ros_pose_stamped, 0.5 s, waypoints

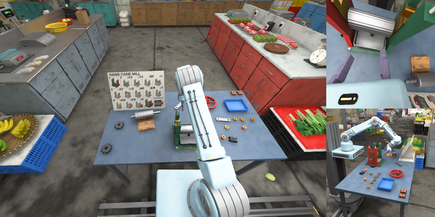R 536 48 169, -76 -4 -65, -32 89 33, 67. Base. Head 0 49. Camera 18 185 778, 65 0 -76, 0 -100 0
pose: {position: {x: 0.5357, y: 0.0479, z: 0.1688}, orientation: {x: 0.222, y: -0.881, z: -0.083, w: 0.409}}
gripper: {position: 0.0669}
base: {forward: 0.0000, left: 0.0000, turn_left: 0.000}
head: {pan: -0.002, tilt: 0.860}

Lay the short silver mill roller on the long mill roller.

pose: {position: {x: 0.5491, y: 0.1946, z: 0.1514}, orientation: {x: 0.564, y: -0.805, z: -0.095, w: 0.158}}
base: {forward: -0.0001, left: -0.0001, turn_left: 0.000}
